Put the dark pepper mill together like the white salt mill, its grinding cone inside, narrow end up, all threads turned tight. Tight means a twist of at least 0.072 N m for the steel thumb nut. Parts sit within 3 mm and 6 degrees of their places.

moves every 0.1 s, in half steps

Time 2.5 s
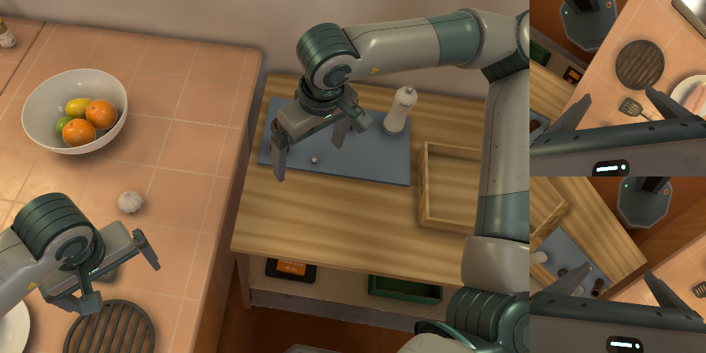C561 R525672357501600499415500447128e607618374 L439686297500600500418500443128e388632232

R524550569492556496460
R531564586488574496460
R533570596486588498460e547548504
R534574601486598500460e547548501
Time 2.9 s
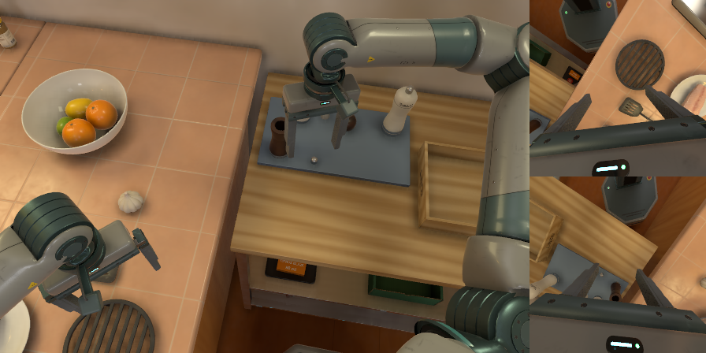C561 R530682370501600492401500484073e613626375 L440686297500600500418500443128e388632232

R532574602486602500474e546546500
R529574601485602503500e543548499
R527572601486604505500e542548497
R525570602487604509500e547548494
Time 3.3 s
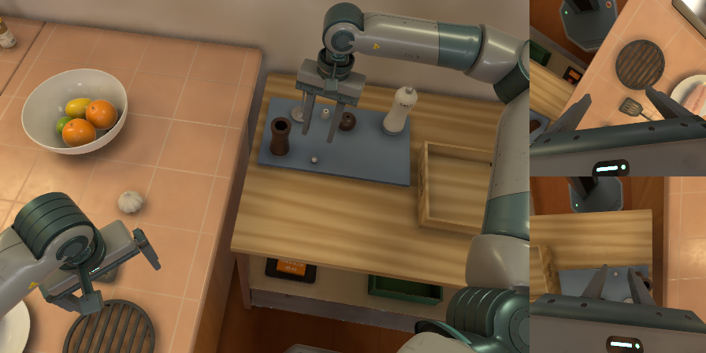C561 R535695388493598484410500543047e622634375 L440686297500600500418500443128e388632232

R525570602488604511500e548546491
R524568605490604514500e546542490
R524570605493604515500
R525570609496604515500
